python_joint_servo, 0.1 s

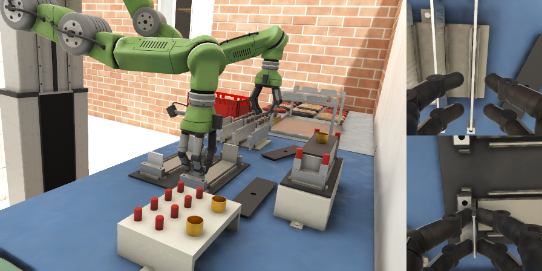R joints -11 13 49 30 36 -112 -44, 584 -102 57, 0 0 -100, -2 100 0, 0, tips 18 -7 146, 18 7 146, -18 7 146, -18 -7 146. L joints 20 31 15 65 56 -143 -142, 579 379 129, 0 0 -100, 100 3 0, 20, tips 18 18 146, 18 -19 147, -18 -18 146, -18 18 147. Torso joints 821. Base. Camera 912 -692 325, -46 85 -27, 87 49 8
right.servo_j([-0.187, 0.233, 0.848, 0.522, 0.635, -1.952, -0.764])
right.gripper.move(0.000)
right.move_thumb(0.018, -0.007, 0.146)
right.move_index(0.018, 0.007, 0.146)
right.move_middle(-0.018, 0.007, 0.146)
right.move_ring(-0.018, -0.007, 0.146)
left.servo_j([0.349, 0.533, 0.253, 1.140, 0.985, -2.496, -2.476])
left.gripper.move(0.020)
left.move_thumb(0.018, 0.018, 0.146)
left.move_index(0.018, -0.019, 0.147)
left.move_middle(-0.018, -0.018, 0.146)
left.move_ring(-0.018, 0.018, 0.147)
torso.move(0.821)
base.move(0.000, 0.000, 0.000)

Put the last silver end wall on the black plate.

right.servo_j([-0.186, 0.234, 0.843, 0.521, 0.632, -1.946, -0.766])
right.move_thumb(0.018, -0.008, 0.146)
right.move_index(0.018, 0.008, 0.146)
right.move_middle(-0.018, 0.008, 0.146)
right.move_ring(-0.018, -0.008, 0.146)
left.servo_j([0.348, 0.541, 0.188, 1.137, 0.899, -2.379, -2.570])
